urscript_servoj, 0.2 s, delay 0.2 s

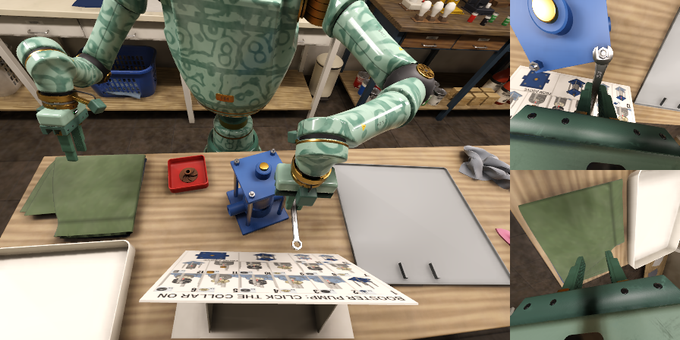R joints 22 35 -9 122 160 141 -134, 445 -316 172, 34 -2 -94, 91 25 33, 38. L joints 78 42 -74 92 117 -117 93, 503 238 191, -1 1 -100, -12 99 1, 13. Torso joints 390. Base. Camera 770 148 660, -59 -2 -81, -14 99 8
servoj([0.3832, 0.6045, -0.1494, 2.1322, 2.7862, 2.4672, -2.3419]) # right
rq_move(167) # right
servoj([1.3534, 0.7353, -1.2998, 1.6048, 2.0372, -2.0334, 1.6318]) # left
rq_move(224) # left
set_torso([0.390])
set_base([0.000, 0.000, 0.0000])

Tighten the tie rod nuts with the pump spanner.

servoj([0.3827, 0.6038, -0.1476, 2.1305, 2.7874, 2.4657, -2.3430]) # right
servoj([1.3381, 0.6921, -1.2772, 1.6018, 2.0337, -2.0604, 1.4074]) # left
rq_move(254) # left
set_base([0.000, 0.000, -0.0003])
